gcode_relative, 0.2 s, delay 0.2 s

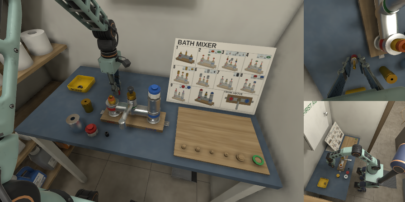R 561 51 59, 0 0 -100, -100 1 0, 25. Base. Camera 62 -217 528, 69 12 -71, 19 -98 2

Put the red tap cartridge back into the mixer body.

G91 G1 X-26.8 Y-7.0 Z35.0 A0.0 B0.0 C0.0 S0.0
